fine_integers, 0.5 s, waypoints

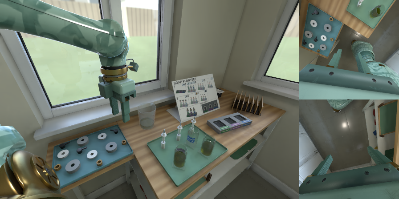R 520 -207 218, 0 0 -100, 35 94 0, 110. L 327 351 338, 0 1 -100, 0 -100 -1, 46. Base. Head 43 28. Camera 155 63 566, 64 60 -48, 68 -73 0
52013,-20689,21839,5540,30920,11,11000,32658,35100,33832,-31363,-29,-38,4566,0,0,0,7540,4949

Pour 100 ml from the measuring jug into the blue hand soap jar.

52050,-20743,21840,5541,30923,18,11000,32690,35054,33848,-31356,-29,-32,4566,6083,-3065,462,7539,4949
